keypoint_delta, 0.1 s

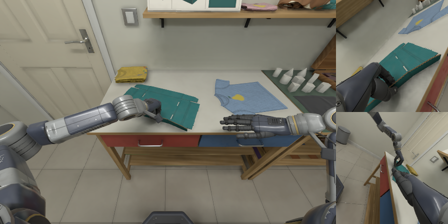R 289 429 269, -24 97 10, -89 -26 36, 29, tips 56 104 74, 26 141 100, 4 153 102, -18 145 97, -40 121 88. L -55 477 431, 8 98 17, -45 19 -87, 0, tips 16 -36 124, 20 -50 125, 5 -49 124, -12 -47 122, -28 -49 110. Base. Head 0 46. Camera 1315, 0 72 70, 100 0 0

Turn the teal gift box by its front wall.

R500500500504501498496499502t500500500i500502496m500500500r500500501l500502497 L491501493502499498505499497t501488496i500507497m500503499r500502499l500500500 B500500500 E500499
